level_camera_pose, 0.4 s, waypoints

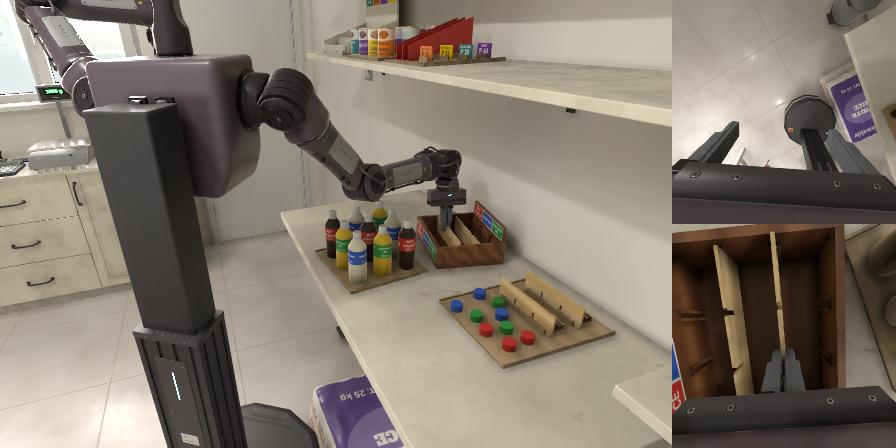R 327 582 1197, 1 98 -18, -100 0 -9, 3. L -518 208 1359, 0 100 0, 97 0 -26, 110. Base. Camera 647, -2 42 91, 100 4 0
R582645549501598482400500491003 L370552590500600500597500474110 B500500500

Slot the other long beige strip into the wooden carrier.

R582648549501598483400500491000
